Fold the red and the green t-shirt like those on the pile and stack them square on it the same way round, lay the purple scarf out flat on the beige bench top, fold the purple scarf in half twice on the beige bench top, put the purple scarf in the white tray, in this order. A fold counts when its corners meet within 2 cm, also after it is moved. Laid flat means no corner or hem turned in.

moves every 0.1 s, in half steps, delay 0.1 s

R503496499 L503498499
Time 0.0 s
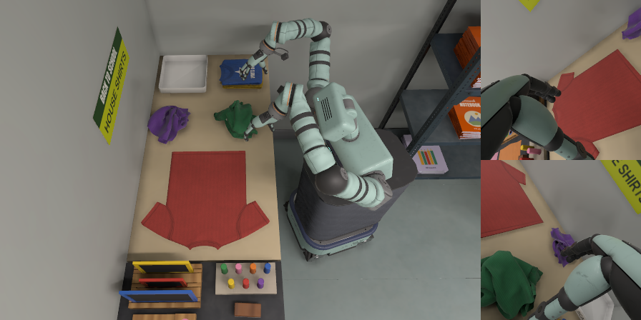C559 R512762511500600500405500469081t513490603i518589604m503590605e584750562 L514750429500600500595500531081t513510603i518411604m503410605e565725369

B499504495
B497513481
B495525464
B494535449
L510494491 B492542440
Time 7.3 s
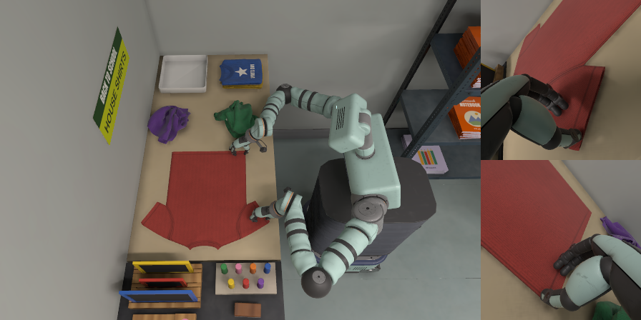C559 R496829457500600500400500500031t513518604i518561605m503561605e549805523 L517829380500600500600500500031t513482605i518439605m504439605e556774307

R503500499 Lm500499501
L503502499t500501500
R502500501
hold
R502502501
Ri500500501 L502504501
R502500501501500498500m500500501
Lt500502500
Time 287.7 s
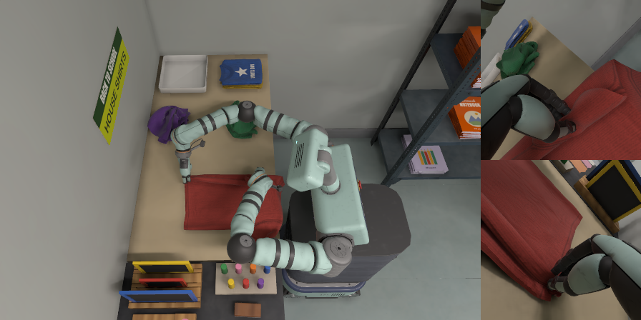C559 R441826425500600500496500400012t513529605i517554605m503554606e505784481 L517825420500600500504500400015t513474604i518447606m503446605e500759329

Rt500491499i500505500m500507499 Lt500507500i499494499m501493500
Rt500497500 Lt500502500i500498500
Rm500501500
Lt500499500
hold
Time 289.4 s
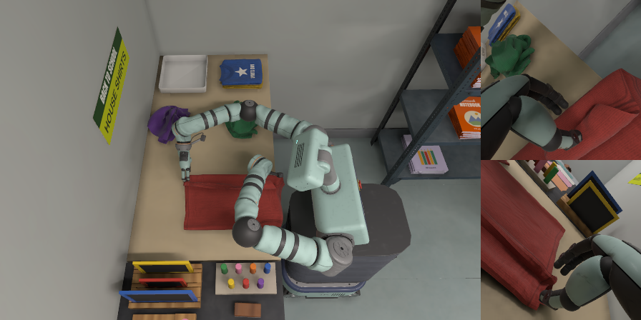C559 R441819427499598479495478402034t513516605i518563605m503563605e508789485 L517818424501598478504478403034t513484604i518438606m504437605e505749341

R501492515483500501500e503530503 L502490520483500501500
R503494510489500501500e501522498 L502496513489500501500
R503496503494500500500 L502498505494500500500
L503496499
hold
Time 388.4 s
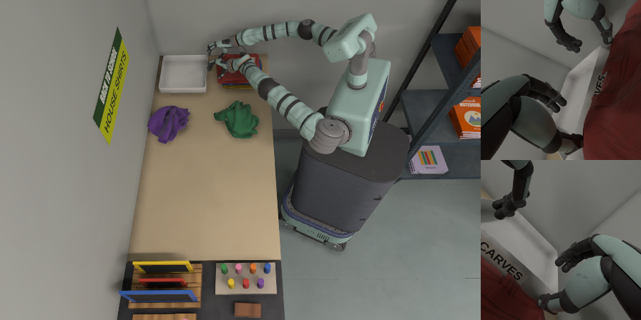C559 R463812596450587500413450502044t513511604i518568605m503568605e576767586 L465813565450587500571541443044t513489604i518433605m503432606e527757485

L503496492
hold
hold
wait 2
R504482493499500496500 L503484492504500493500
R504468493501500492500 L501472490507504485500
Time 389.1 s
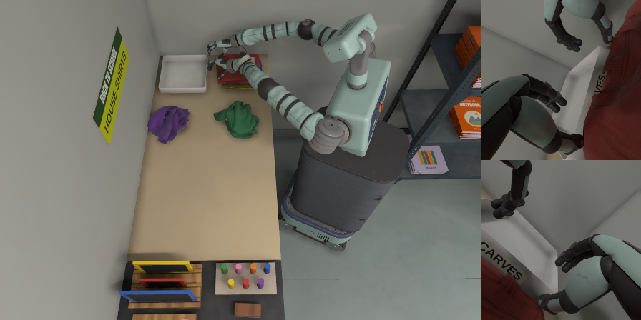C559 R464812597451587500413451502044t513511604i518568605m503568605e575765586 L465813565451587500571540443044t513489604i518433605m503432606e525755484

R506456494503500486500 L505460487511506480500
R509450492502500482500 L507454485513506475500
R511446491500500481500 L508450482513508473500
R513446492500500481500 L513448481513508475500
R518446491500500481500 L518446479506506477500
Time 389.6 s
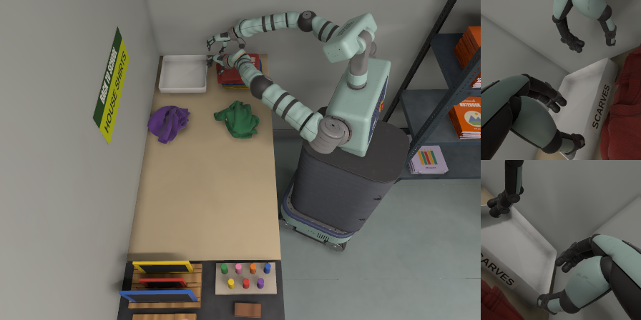C559 R465802596462593500407462501044t513511604i518568605m503568605e574754586 L466803563468594511575532442044t513489604i518433605m503432606e518744477

R525446489501502479500e496450492 L525444475499506478500
R535444484499502478500e504442495 L539444467492504480500
R546442482499502478500e514444503 L550440458489502483500
R554444478500502477500 L559440450486502485500e498438461
R559446476500502477500 L563442445486502485500
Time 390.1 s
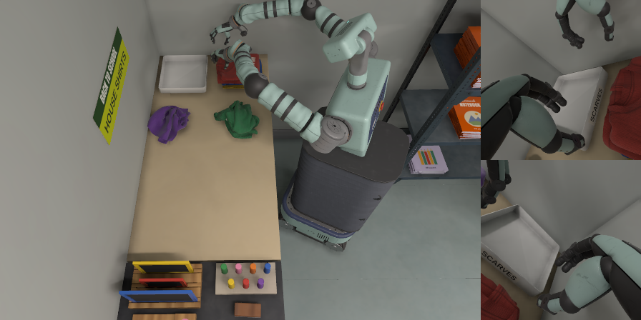C559 R473788593481598500402481503044t513511604i518568605m503568605e577738587 L475789556487599510577517439044t513489604i518433605m503432606e513730465

R558446473500502477500 L560444442487502483500
R555450470500502475500 L555450438485502482500
R548454466500498475500 L545454435485504482500
R543456460500496475500 L540458433485504482500
R543460453498494474500 L536460430483502482500
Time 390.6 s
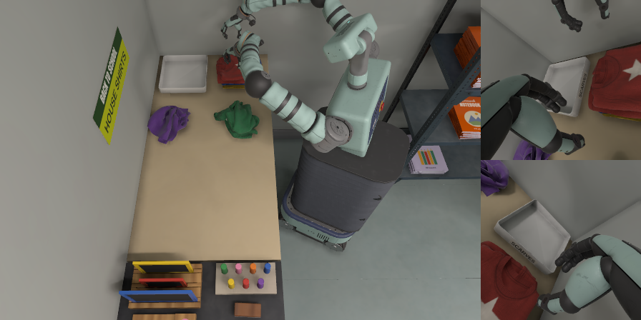C559 R490774586505600500400505503044t513511604i518568605m503568605e585723586 L492773538503600498576496436044t513489604i518433605m503432606e513713449

R542462451498494474500 L531464428484502484500e503472454
R531470458499496478500 L525472439487504487500
R522480467501496485500 L517480455491502490500
R512490483 L508492477494500494500
R504496495
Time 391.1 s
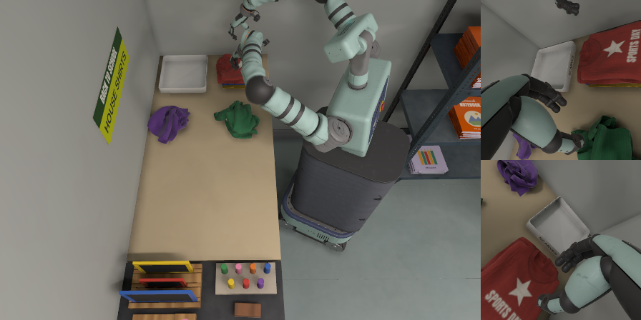C559 R499766576523597500403523500044t513511604i518568605m503568605e585717583 L499767524514598488574481435044t513489604i518433605m503432606e514708440

L500498500
hold
hold
hold
hold
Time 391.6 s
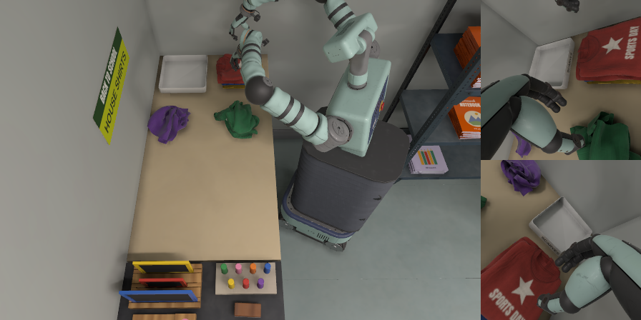C559 R499766576524597500403524499044t513511604i518568605m503568605e585717583 L499766523515598486573479435044t513489604i518433605m503432606e514708439

L500498500
hold
hold
hold
B500501501
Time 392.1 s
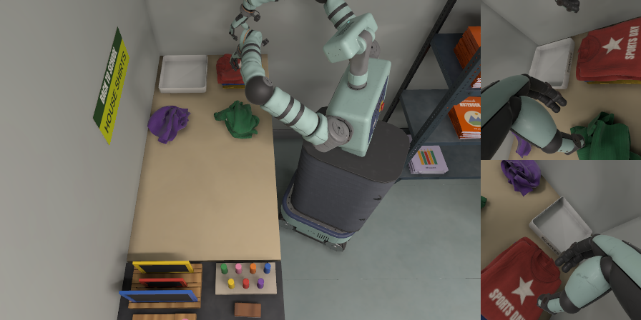C559 R499766575524597500403524499044t513511604i518568605m503568605e585717583 L499767523516598486573479435044t513489604i518433605m503432606e514708440

B498506508
B495516522
B491527537
B487537550
B483545560
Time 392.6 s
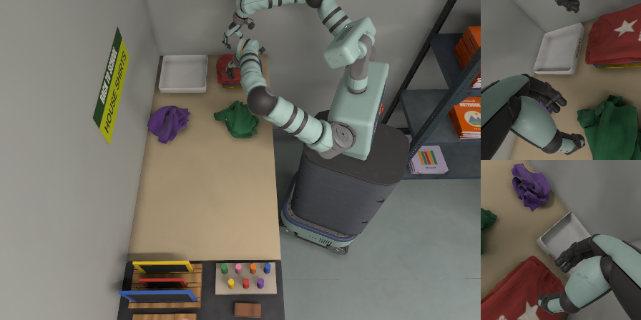C559 R487767551523597503403524489044t513511604i518568605m503568605e571717567 L492767499517598487580479444044t513489604i518433605m503432606e516708416

B481549566
B481551569
B481550568
B482546564
B485540556
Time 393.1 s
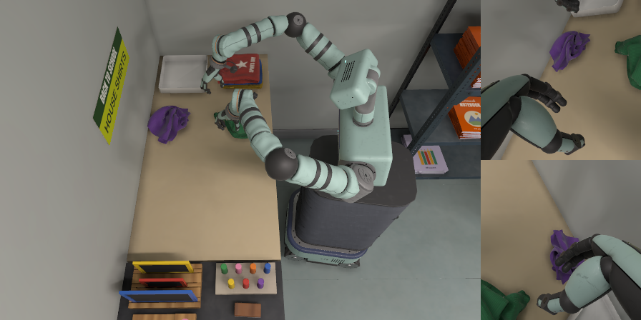C559 R470766490522597509409524467044t513511604i518568605m503568605e551717532 L487767441519598492591479463044t513489604i518433605m503432606e528708373

B488532544
B492523530
R502500511498500499500 B496511515
hold
hold
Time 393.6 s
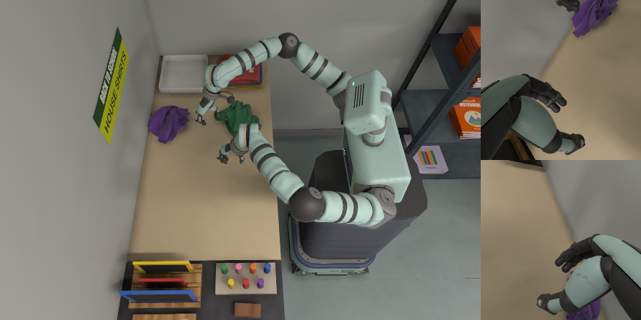C559 R468766458521597511413524456044t513511604i518568605m503568605e541717504 L491766411520598495595479475044t513489604i518433605m503432606e542708345

hold
hold
hold
hold
hold
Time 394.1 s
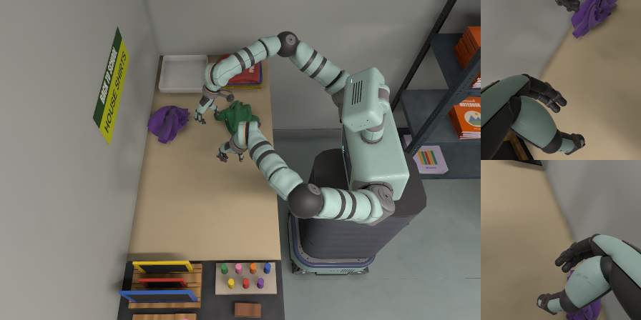C559 R468766459521597511413524456044t513511604i518568605m503568605e541717505 L491766412520598495595479475044t513489604i518433605m503432606e542708344

hold
hold
R518510508501502503500t500501500i500499500
R539522515502502507500t500505500i500495500m500496500
R554534522503502510500
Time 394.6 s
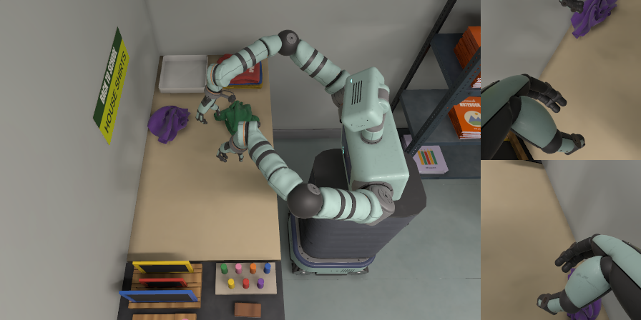C559 R470769461520597511413523457044t513511604i518567605m503568605e542717506 L490767412520598495594479475044t513489604i518433605m503432606e542708344

R561544527504502512500m500496500
R560552529504504512500m500500501
R556554528502504511500t500509499i500494499m500498500
R553556524502504511500t500501500i500498500m500500501
R551558524505504510500t500507499i500495499m500497499
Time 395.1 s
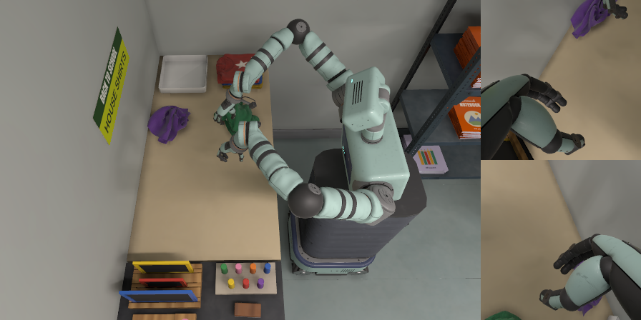C559 R485783468508599514409513460031t513519604i518560605m503564605e552717521 L491766413520598495594479475044t513489604i518433605m503432606e542708344

R549560523505502510500t500497500i500503500m500499500e517514525
R545562522503502510500
R544564521503502510500
R542566521503502510500
R538568519503504510500
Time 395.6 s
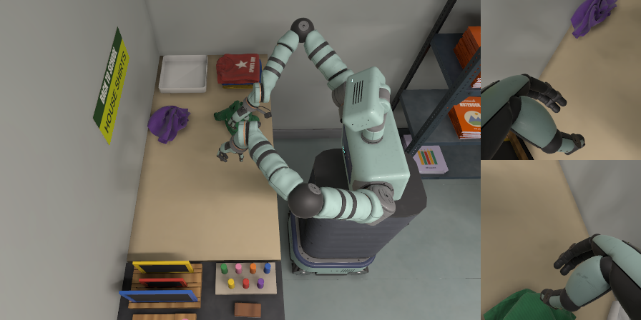C559 R497801475499599517407505463032t513517604i518562605m503563605e558722530 L491766413520598495594479475044t513489604i518433605m503432606e541708344

R534568518503504510500
R525554513504502508500
R518538508502500505500
R510518501
R504502499
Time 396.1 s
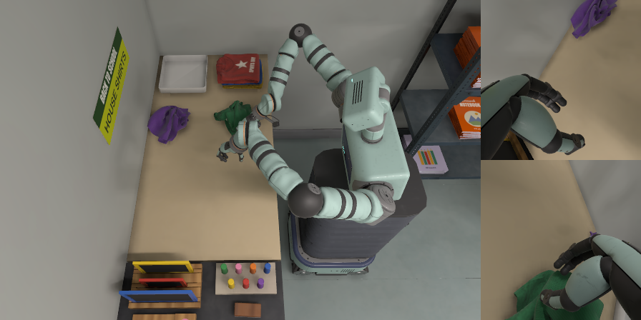C559 R504816479493598519406500465033t513517604i518562605m504563605e558733534 L491766413520598494594479475044t513489604i518433605m503432606e541708345

hold
hold
R501504498500502500500t500502500i500498500m500498500
R501512498498504499500t500503500i500499500m500499500
R501518498496504499500t501509498i500495499m500497499
R501520498494504498500t500500501i500500501m500499500
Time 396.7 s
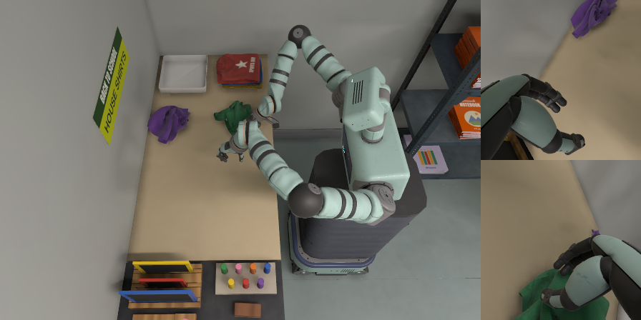C559 R504819479494598518406500467030t513519604i518561605m504561605e557734534 L491766413520598494594479475044t513489604i518433605m503432606e541708345

R502522501494504498500t500505500i500496500m500497500
R501520503494506498500t499496501i500501500m500500501e491512495
R501518509494506498500e494508498
R502516513494504498500i500502500
R502512513
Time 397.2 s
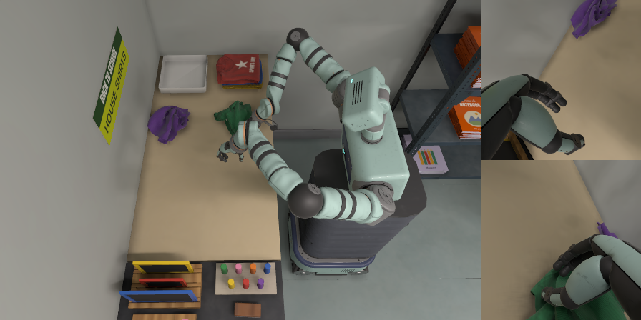C559 R503825480497599513404500471028t513520604i518560605m504560606e556737534 L491767413520598494594479475044t513489604i518433605m503432606e541708344

R502508507
R502504501
hold
hold
hold
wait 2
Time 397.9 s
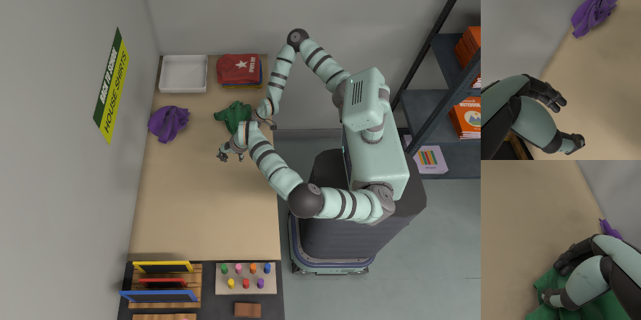C559 R503827482497599512404500472029t512518604i518561605m504560606e557738535 L491766413520598494594479475044t513489604i518433605m503432606e541708344

R503498499
R503500499
hold
R503500499
hold
hold
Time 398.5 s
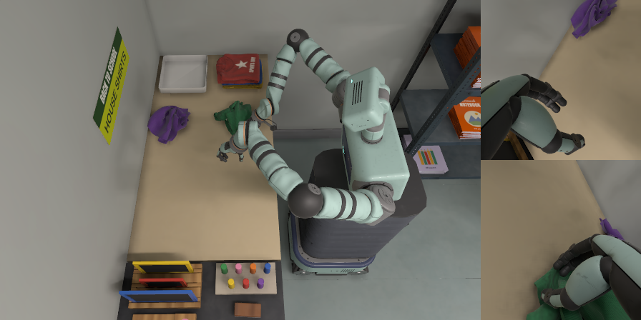C559 R503828482497599512404500472029t512518604i518561605m504560606e557739535 L491766413520598494594479475044t513489604i518433605m503432606e541708344

R501498498m500500499
R501500498
R503500499
hold
hold
hold
Rm500500501
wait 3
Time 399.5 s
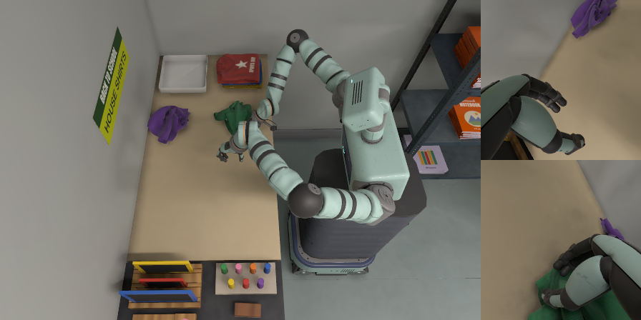C559 R503828482497599512404500472029t512518604i518561605m504560605e556739535 L491766413520598494594479475044t513489604i518433605m503432606e541708344

Rm500501500
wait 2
R501492496500494500500
R502488494497486501500
R503486492497480501500
R504484493498476499500
R504488495496474499500
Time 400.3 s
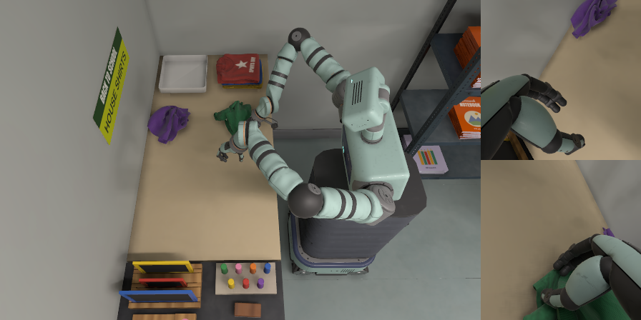C559 R504826481495599510409500458030t512518604i518561605m504561605e559737536 L491766413520598494594479475044t513489604i518433605m503432606e541708344

R503494497496474499500m500499500
R504498501497474497500
R506498502495472496500
R506500502495472496500
R504502501497474497500
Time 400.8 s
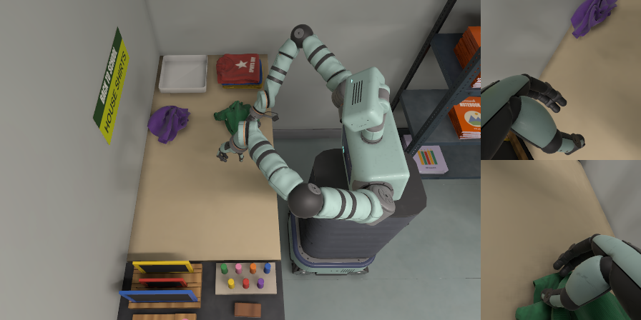C559 R504826481496600505421500438029t512518604i518561605m504560605e560735537 L491766413520598494594479475044t513489604i518433605m503432606e541708344

R502504501498480499500
R501504498500488500500
R503502499500494500500
hold
hold
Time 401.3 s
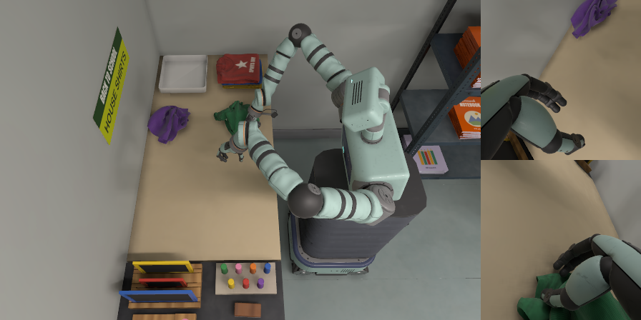C559 R504828481496600503430499428029t512518604i518561605m504560605e558731534 L491767413520598494594479475044t513489604i518433605m503432606e541708344

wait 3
R501500498
hold
hold
R503498497
R503500497
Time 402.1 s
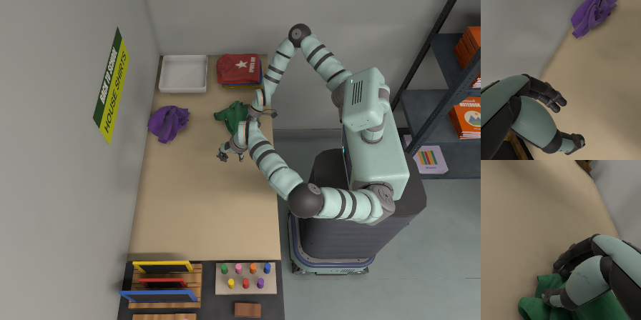C559 R504828481496600503430499428029t512518604i518561605m504560605e558732534 L491766413520598494594479475044t513489604i518433605m503432606e541708344

hold
hold
R503500499
hold
hold
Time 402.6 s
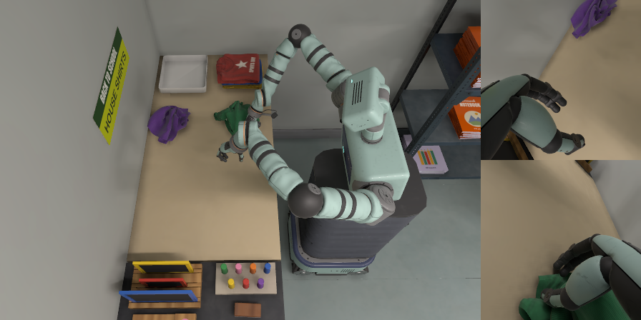C559 R504829481496600503430499428029t512518604i518561605m504560605e558732534 L491766413520598494594479475044t513489604i518433605m503432606e541708344

Rt500501500i500499500m500498500
Rt500504500i500496500m500495500
R503500499
Rt500504500i500496500m500495500
Rt500504500i500496500m500495500
R501500498i500496500m500495500
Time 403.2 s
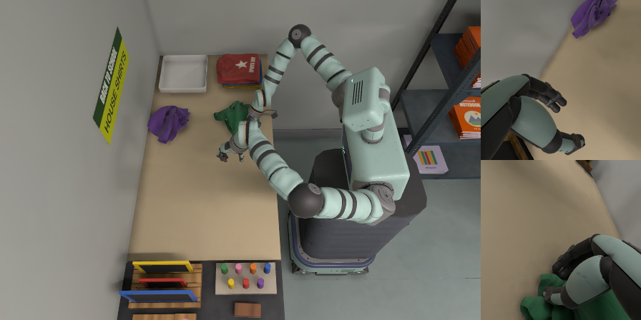C559 R505829481496600503430500428021t512522604i518556605m504554605e558733534 L491766413520598494595479475044t513489604i518433605m503432606e541708344

Rt500504500i500496500m500495500
Rt501504500i500496500m500495500
Rt501504500i500496500m500495500
Rt501504500i500496500m500495500
Rt500504500i500496500m500495500
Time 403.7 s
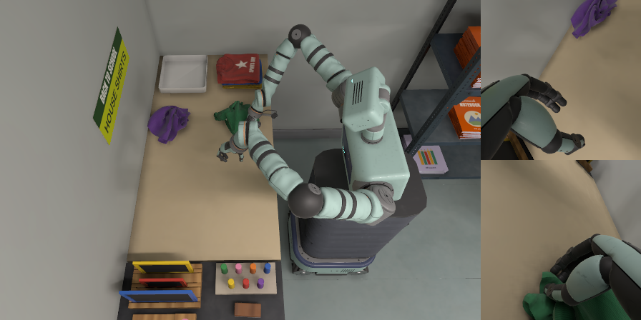C559 R504829481496600503430500428010t512526604i518550605m504547605e557733534 L491766413520598494594479475044t513489604i518433605m503432606e541708345

Rt500505500i500496500m500495500
Rt500505500i500495500m500494500
Rt500505500i500495500m500494500
Rt501506500i500495500
Rt501502499i500495499
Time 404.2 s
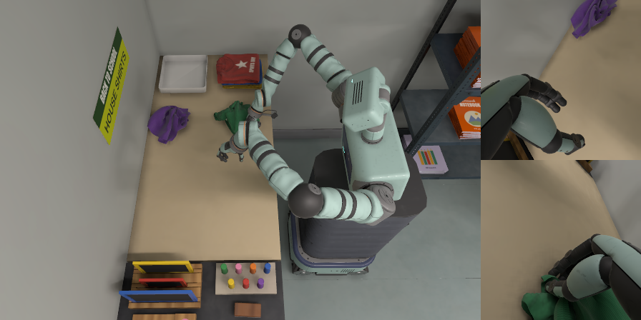C559 R504829481496600503430500428001t512529605i518545606m503541606e557733534 L491766413520598494595479475044t513489604i518433605m503432606e541708345

Ri500494498m500498498
R502500501t501510497m500495497
Rt502519494i499491496m501493496
Rt503526490i498487494m501490495
R503500499t503526490
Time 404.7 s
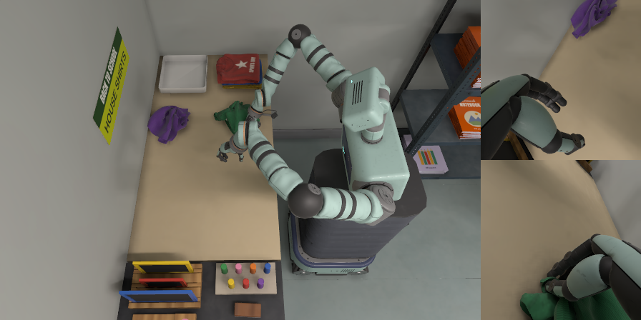C559 R504829481496600503430500428000t512530605i518542605m503541606e557732534 L491767413520598494594479475044t513489604i518433605m503432606e541708345

Ri498486493
hold
hold
Rt503525489
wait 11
R501494496 L502496488508498503500
R500484494498504499500 L500494475515494507500
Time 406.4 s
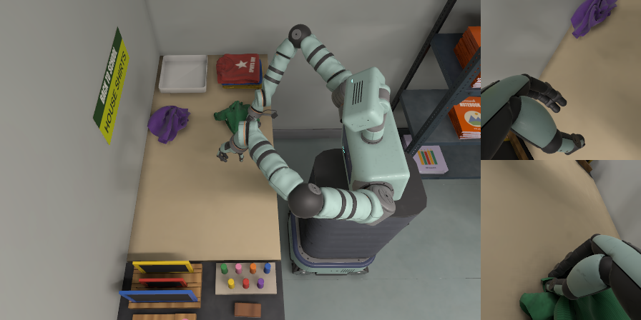C559 R504829481496600503430499428000t512531605i517543605m505541607e558733534 L491766412520598495595480475044t513489604i518433605m503432606e541708345

R498474489498506499500 L500494462520492509500
R496468486498506499500 L502494456524490510500
R497464484496508499500 L502494456526488511500
R497460484496508499500e505486498 L502494458526488511500
R496460482498508499500 L501496460526490511500
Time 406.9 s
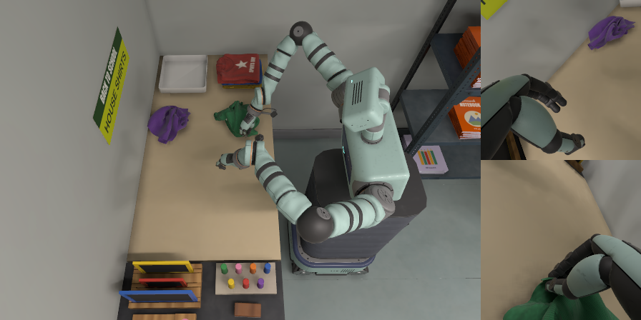C559 R503821478497600501426498433000t512531605i516543605m505541607e558728533 L490765403510598518598494481044t513489604i518433605m503432606e546710329

R496458482497508501500e506488500 L500498462526490511500
R494456481496508501500e508492503 L502500463526490511500
R494454479496508499500e506494502 L504500463526490511500
R493452477497514501500e504496501 L504500463526490511500
R493448477498520506500e501494496 L503502465526490511500
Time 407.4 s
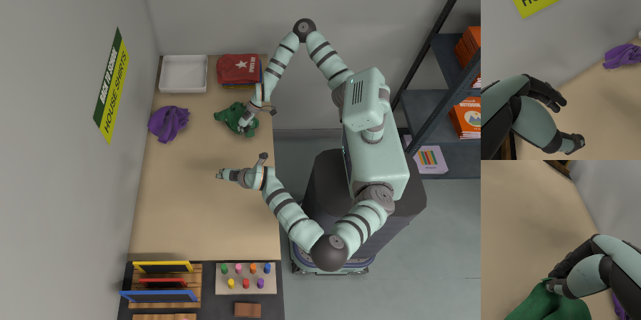C559 R501810473497600498421497439000t512531605i516543605m505541607e561726534 L489765394496591542599508491044t513489604i518433605m503432606e554716313

R492444474498524506500 L505508466526490511500
R491438471498524506500 L505510466524490510500
R489436469498522506500 L503510465524490510500
R488434466498522506500 L505512468524490510500
R488434466498524506500 L504514470526490511500
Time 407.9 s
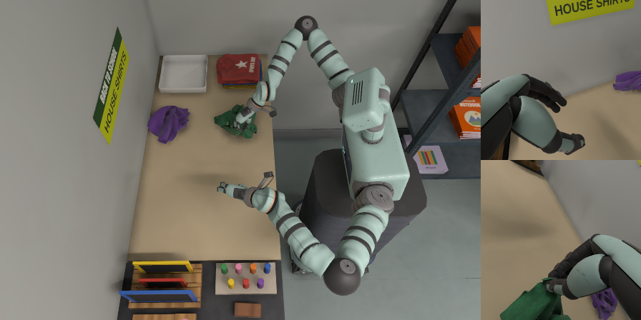C559 R498794465492600497410491458000t512531605i516543605m505541607e562722532 L490768385483577561598519504044t513489604i518433605m503432606e562725300

R488432466498524506500 L504512470526490511500
R486430466498524506500 L503512472524490510500
R487430464497522508500 L505512474524490510500
R489432463497522508500e488456454 L503508478526490511500
R491434465498524506500 L504506482526490511500
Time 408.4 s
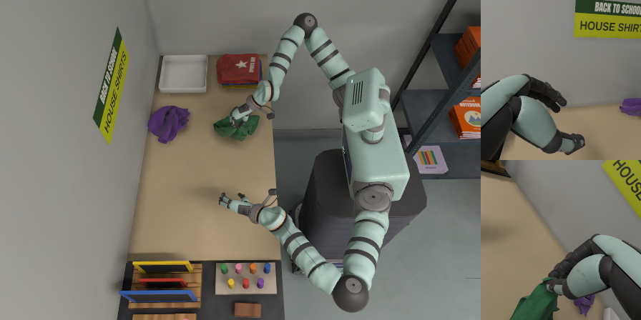C559 R494776456486599498403485479000t512531605i516543605m505541607e559712524 L490771377469559575595526519044t513489604i518433605m503432606e569736292

R491436465498522506500 L505502485522490510500
R491438465500520506500e492482474 L503500486518492508500e510540489
R493438466502520505500e496460444 L502500488516494508500e508544490
R491440465502520505500e502448433 L501500490516494508500e507542492
R493434464502520507500e502456437 L503498491516494508500e509548492
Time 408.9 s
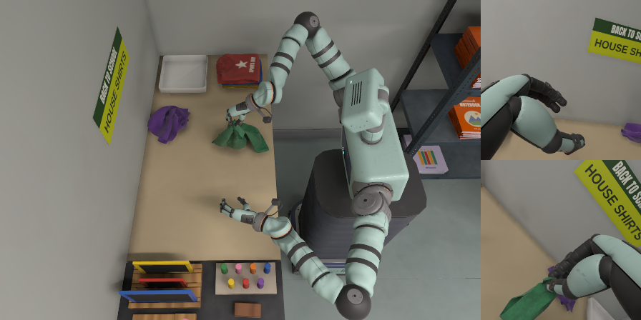C559 R490759446481598501402481499000t512531605i516543605m505541607e557702511 L490772373459541582591529531044t513489604i518433605m503432606e573747289

R495440465502520507500e500468439 L506502489515494507500e509562492
R493440464500520506500 L503500491515494507500e510562495
R491440463500518506500e497480442 L501500490515494505500e511564498
R491438463502518507500e491488446 L503500492515494505500e513566500
R494438462502520507500e493488439 L503498492515492507500e511564504
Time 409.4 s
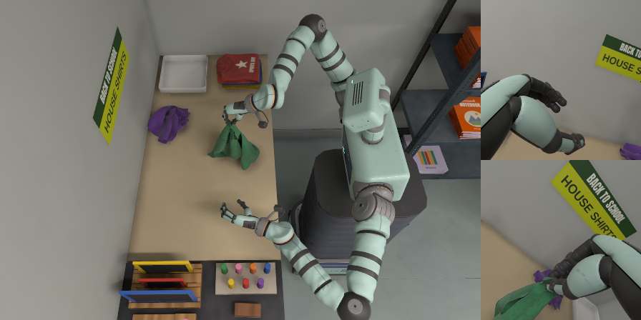C559 R487742435476597506405475518000t512531605i516543605m505541607e559692494 L490772370453526584587528540044t513489604i518433605m503432606e577761287

R494442462500520506500e502486433 L504498493515492507500e511564506
R494440462502518507500e502488431 L504498495515494507500e509562510
R494440462502518507500e493498434 L503500497515494507500
R494440462500520506500e491504434 L503498497515494507500
R494442462500520506500 L503500499515494507500e508566520
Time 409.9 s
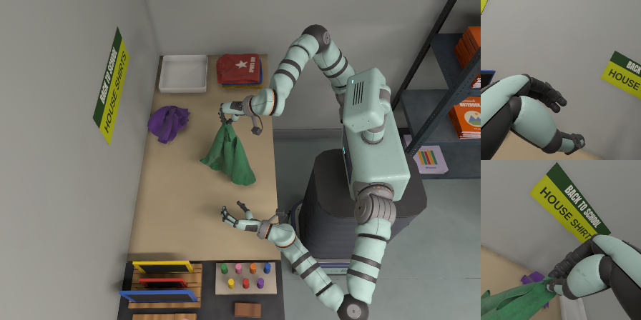C559 R485726424473595512411470535000t512531605i516543605m505541607e559688477 L490772368446511583582528550044t513489604i518433605m503432606e580777288

R496444463502518507500 L502500501515494507500
R498454470502514505500 L502498501513496506500e507556522
R499468478501510504500 L504496501508496503500
R501484492 L503496503504498501500
hold
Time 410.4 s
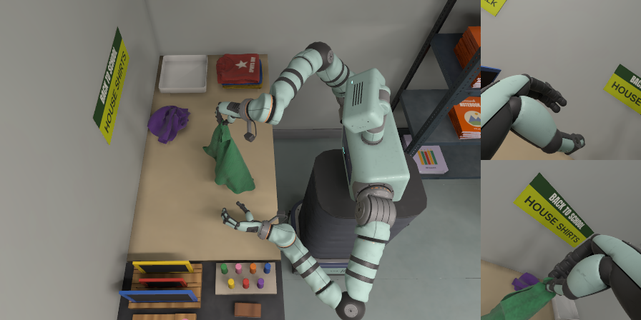C559 R483715415471594517418466546000t512531605i516543605m505541607e559690459 L490772367442500581579525556044t513489604i518433605m503432606e583791293

R502496505
hold
hold
hold
R503498503
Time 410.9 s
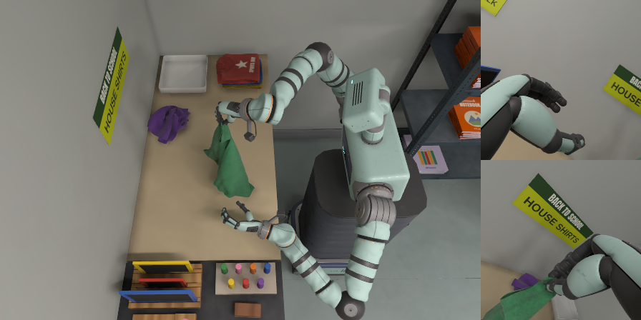C559 R483715415471594517418466546000t512531605i516543605m505541607e559690459 L490772367442500582579526556044t513489604i518433605m503432606e583792293

R502498505 L502496505
hold
R502498505
hold
L501498503
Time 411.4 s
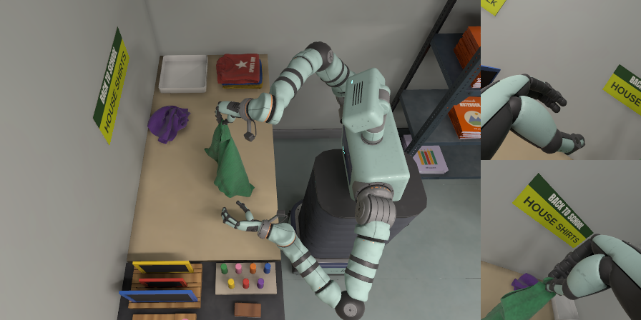C559 R483715416471594517418466546000t512531605i516543605m505541607e559690459 L490772368442500582579525556044t513489604i518433605m503432606e583792293

hold
hold
hold
hold
hold
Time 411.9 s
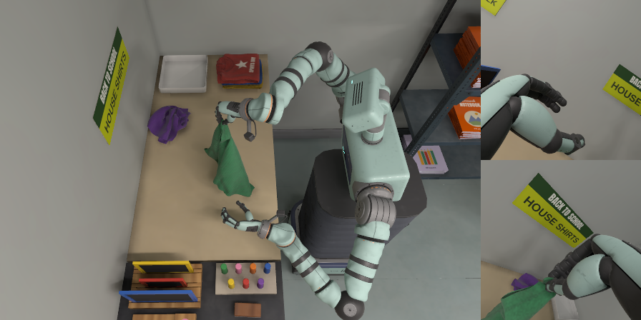C559 R483715416471594517418466546000t512531605i516543605m505541607e559690459 L490772368442500582579526556044t513489604i518433605m503432606e583792293

hold
hold
hold
hold
hold
hold
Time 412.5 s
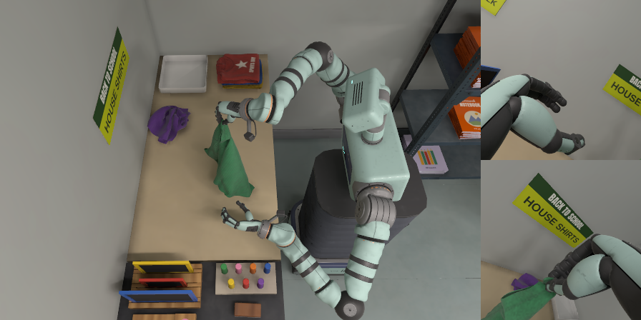C559 R483715416471594517418466546000t512531605i516543605m505541607e559690459 L490772368442500582579526556044t513489604i518433605m503432606e583792293

hold
hold
R503496503 L503494503e502510505
R506486502 L504486501e508528520
R508472503e499486497 L506472502499500502500e516538535
